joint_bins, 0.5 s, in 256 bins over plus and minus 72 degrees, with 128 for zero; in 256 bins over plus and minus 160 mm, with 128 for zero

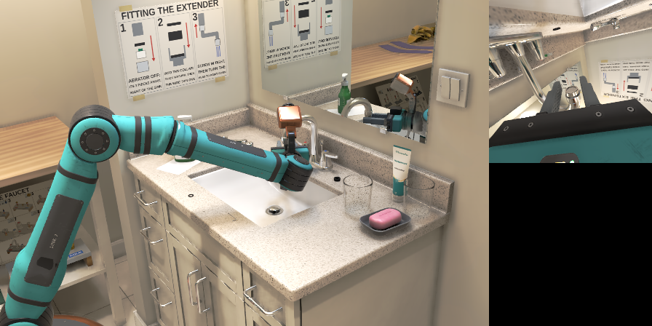R joints -26 23 93 -85 -78 64, 726 560 104, -22 98 -1, -98 -22 1, 36. Base. Camera 927 -971 733, -20 89 -41, 98 19 -6

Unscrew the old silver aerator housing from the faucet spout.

128 126 130 130 131 127 0 128 128 128
